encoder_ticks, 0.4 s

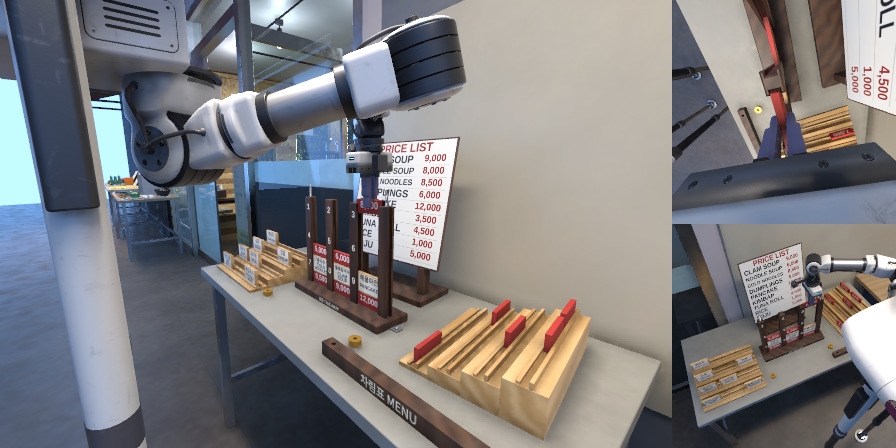R joints 56 104 -82 117 -75 91 -28, 661 32 299, 1 -1 -100, 100 1 1, 9. Torso joints 656. Base. Camera 131 -537 391, 59 79 -18, 80 -60 -1
2684,3230,1119,3384,1198,3087,1733,9,656,0,0,2048

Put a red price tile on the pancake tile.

2691,3212,1102,3395,1178,3068,1733,0,656,0,0,2048
